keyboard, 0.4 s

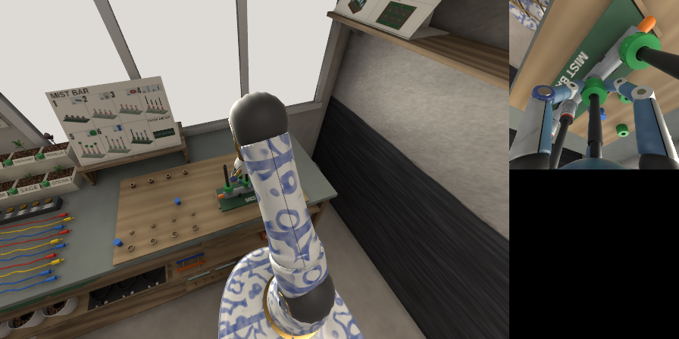R -32 662 514, 0 100 0, -52 -1 85, 33, tips 0 -25 146, 21 12 146, -22 11 146. Base. Camera 1514, 0 75 66, 100 0 0

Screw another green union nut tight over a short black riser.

> d1 q23 z6 thumb 0 -7 2 index 6 3 2 middle -7 4 2
